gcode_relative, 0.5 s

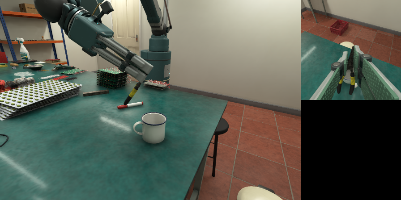R 506 -936 247, 75 36 -55, 43 -90 0, 14. Camera 776 -1317 346, -49 78 -39, 84 54 2

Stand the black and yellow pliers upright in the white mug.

G91 G1 X44.4 Y31.4 Z-9.6 A0.2 B-16.6 C10.8 S0.0
